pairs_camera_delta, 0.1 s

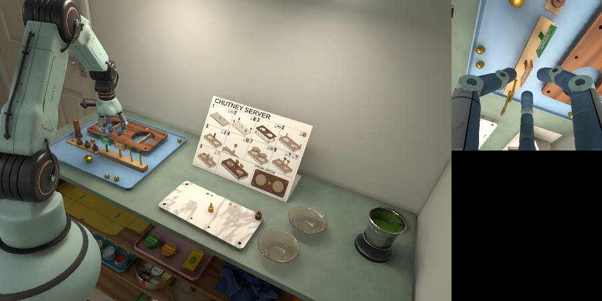R -444 -71 1268, -6 83 56, 49 -46 74, 33, tips 0 -24 147, 21 12 146, -21 13 146. Base. Camera 831, 7 -82 -56

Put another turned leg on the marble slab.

position x=-46 y=-7 z=+24 rotation rx=+0.9 ry=-4.4 rz=-2.4 grip=-1 index index_x=+0 index_y=+0 index_z=+0 middle middle_x=+0 middle_y=+0 middle_z=+0 | base forward=+0 left=+0 turn_left=+0.0
